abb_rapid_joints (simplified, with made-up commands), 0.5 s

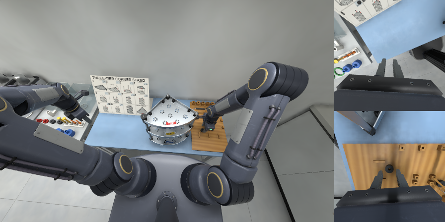R joints -7 43 -18 118 -22 20 -80, 394 -229 62, 0 1 -100, 100 9 0, 37. L joints 30 8 -12 107 -17 53 -64, 309 476 231, 0 0 -100, -50 -86 0, 20. Torso joints 524. Base. Camera 43 6 785, 55 4 -84, 8 -100 0
T_ROB_R: MoveAbsJ [-7.3,42.7,-18.2,117.9,-22.2,19.9,-80.2], v10, fine, tool0;
T_ROB_R: g_MoveTo 37.2;
T_ROB_L: MoveAbsJ [29.9,7.6,-12.3,106.9,-16.6,53.0,-63.7], v10, fine, tool0;
T_ROB_L: g_MoveTo 19.6;
Set_torso [523.7];
Set_base [0.0,0.0,0.0];

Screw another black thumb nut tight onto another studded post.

T_ROB_R: MoveAbsJ [-6.0,49.0,-18.5,116.3,-22.8,15.0,-79.2], v80, fine, tool0;
T_ROB_R: g_MoveTo 0.2;
Set_base [0.0,-0.1,0.0];
